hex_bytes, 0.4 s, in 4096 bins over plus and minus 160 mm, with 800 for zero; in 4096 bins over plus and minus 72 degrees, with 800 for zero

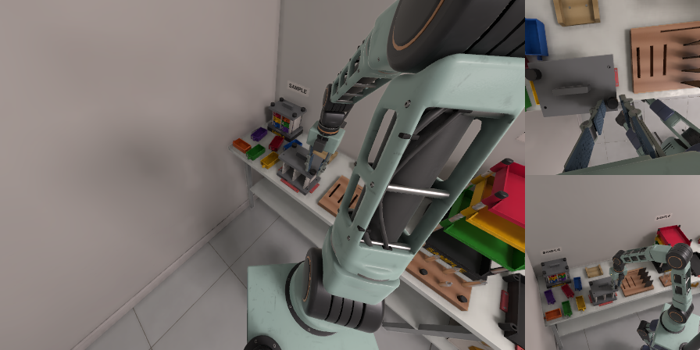R 200 511 444, 1 100 0, 82 -1 -57, 33. Base. Camera 647, 0 78 63, 100 0 0

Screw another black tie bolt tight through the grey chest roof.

7FE7FC8007FF8007F7FF4800800800
